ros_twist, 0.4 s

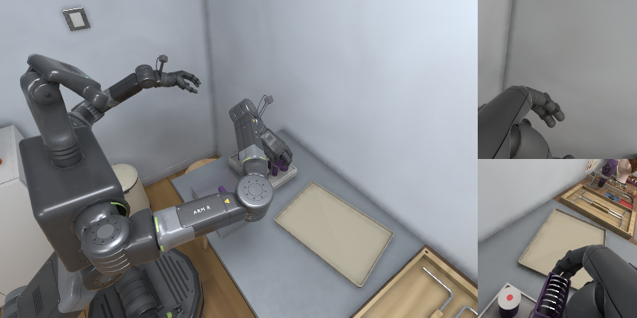R 632 -137 159, 33 5 -94, 16 -99 1, 56, tips 15 12 124, 24 82 125, 6 82 125, -10 42 56, -22 41 51. L 583 363 222, 62 -53 -57, -65 -76 0, 45, tips 15 -17 124, 24 -77 125, 6 -77 125, -10 -40 66, -21 -39 59. Base. Camera 118 -588 823, 42 56 -71, 80 -59 0

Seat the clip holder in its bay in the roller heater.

right_twist: {linear: {x: -0.089, y: 0.173, z: -0.054}, angular: {x: -0.03, y: 0.01, z: -0.27}}
right_gripper: {position: 0.041}
right_thumb: {thumb_x: 0.000, thumb_y: 0.000, thumb_z: 0.000}
right_index: {index_x: 0.000, index_y: 0.000, index_z: 0.000}
right_middle: {middle_x: 0.000, middle_y: 0.000, middle_z: 0.000}
right_ring: {ring_x: 0.000, ring_y: 0.000, ring_z: 0.000}
right_little: {little_x: 0.000, little_y: 0.000, little_z: 0.000}
left_twist: {linear: {x: 0.000, y: 0.001, z: -0.001}, angular: {x: 0.00, y: 0.00, z: 0.00}}
left_gripper: {position: 0.045}
left_thumb: {thumb_x: 0.000, thumb_y: 0.000, thumb_z: 0.000}
left_index: {index_x: 0.000, index_y: 0.000, index_z: 0.000}
left_middle: {middle_x: 0.000, middle_y: 0.000, middle_z: 0.000}
left_ring: {ring_x: 0.000, ring_y: 0.000, ring_z: 0.000}
left_little: {little_x: 0.000, little_y: 0.000, little_z: 0.000}
cmd_vel: {linear: {x: 0.000, y: 0.000}, angular: {z: 0.000}}
